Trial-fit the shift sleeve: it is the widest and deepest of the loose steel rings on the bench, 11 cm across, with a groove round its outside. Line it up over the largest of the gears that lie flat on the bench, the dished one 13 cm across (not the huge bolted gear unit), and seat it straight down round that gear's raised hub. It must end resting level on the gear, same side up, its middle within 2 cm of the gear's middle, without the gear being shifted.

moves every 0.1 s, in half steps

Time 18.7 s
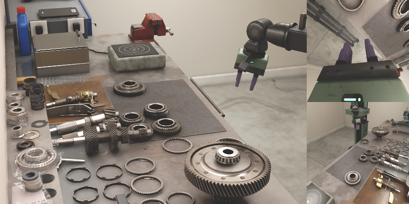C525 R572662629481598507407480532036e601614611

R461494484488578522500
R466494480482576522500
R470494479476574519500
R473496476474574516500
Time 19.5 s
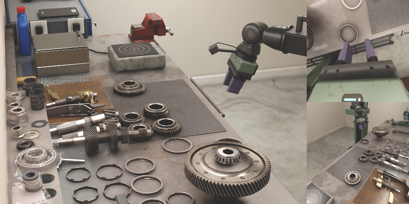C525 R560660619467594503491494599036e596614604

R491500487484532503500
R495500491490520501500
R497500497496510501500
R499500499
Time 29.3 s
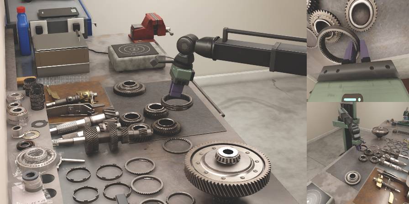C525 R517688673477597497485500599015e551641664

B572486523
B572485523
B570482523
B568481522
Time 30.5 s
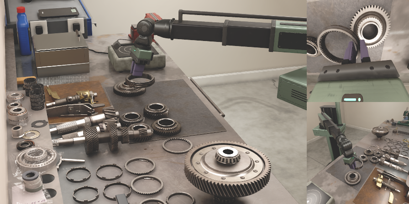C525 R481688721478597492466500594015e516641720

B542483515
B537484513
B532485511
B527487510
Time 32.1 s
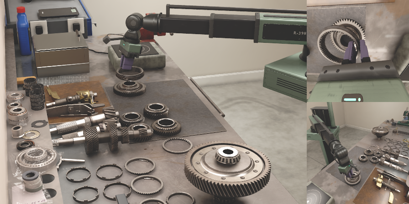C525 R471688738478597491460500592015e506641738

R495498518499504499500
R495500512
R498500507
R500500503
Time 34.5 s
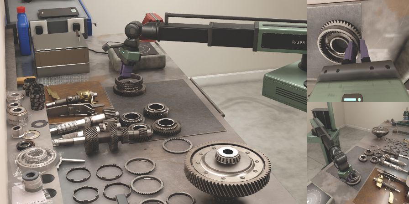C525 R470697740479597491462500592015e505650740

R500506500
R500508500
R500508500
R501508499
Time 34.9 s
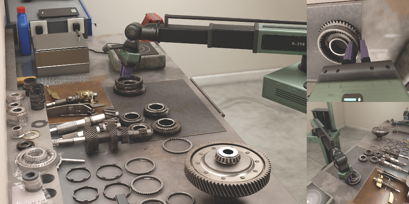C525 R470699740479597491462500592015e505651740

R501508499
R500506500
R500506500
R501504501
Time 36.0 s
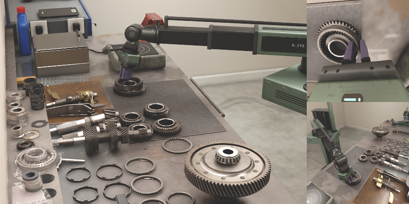C525 R470700740479597491462500592015e505653740

R500500503
hold
R500502500500500500510
R500502500500500500504
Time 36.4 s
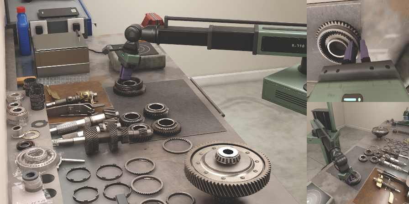C525 R470700741478597491462500592015e505653740

hold
hold
hold
hold
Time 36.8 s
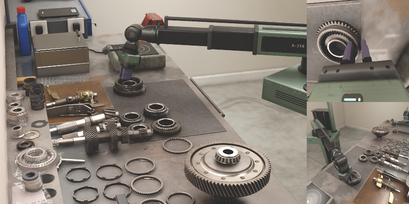C525 R470700741479597491462500592019e505653740

hold
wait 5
R499494501
R499482501e500482500
R500466500e501468501
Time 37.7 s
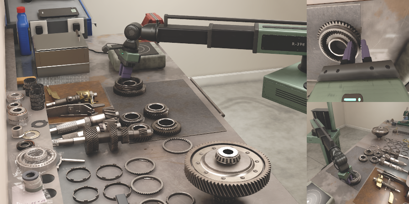C525 R469698741479597491462500592019e504651741

R501452499e503458500
R500448500e504456502
R500452500e501456501
R500462500e500462500
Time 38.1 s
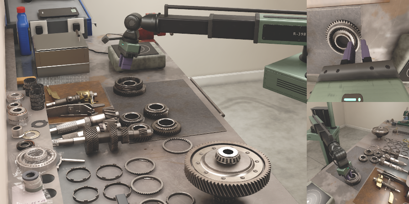C525 R470688741478597491462500592019e505642741

R500480500e500480500
hold
hold
R529500496500500503540
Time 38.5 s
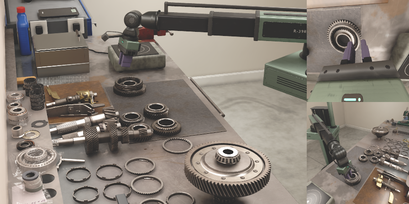C525 R470686741478597491462500592019e505639741

R559498490501500504540
R586496485501500504540
R594498482501502504540
R580498487501502504540
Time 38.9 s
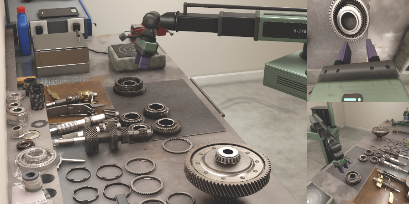C525 R489686737475596492462498593049e523639737

R554500491500500503540
R529502496499500501538
R511500498
hold
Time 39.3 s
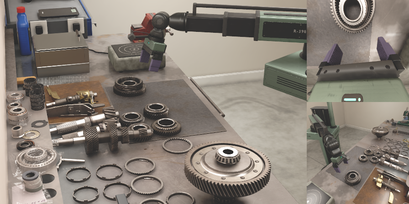C525 R494686736473596492462498593094e532639736

hold
hold
hold
hold
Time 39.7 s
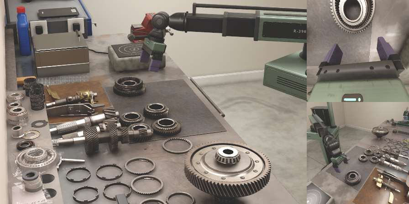C525 R494686736474596492462498593094e532639736

hold
hold
hold
hold
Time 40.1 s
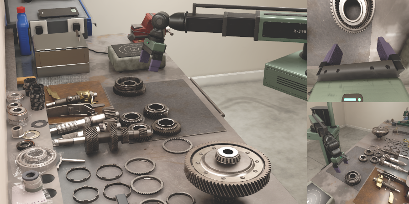C525 R494686736474596492462498593094e532639736

done
